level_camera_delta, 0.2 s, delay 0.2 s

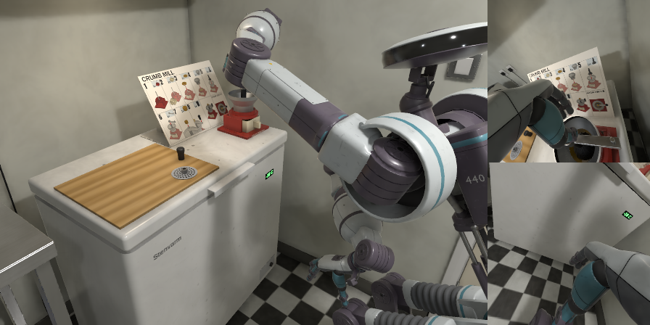R 291 908 796, 0 100 0, -64 0 77, 119, tips 21 -14 152, 30 130 154, 6 130 155. L -16 346 1429, 0 100 0, 100 0 -8, 31, tips 24 -34 153, 33 -86 154, 9 -85 155. Base. Camera 1428, 0 47 88, 100 -1 0

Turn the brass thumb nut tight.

R500500499500500500500t500500500i500500500m500500500 L489498454500490501504t498504501m500500500 B500500500
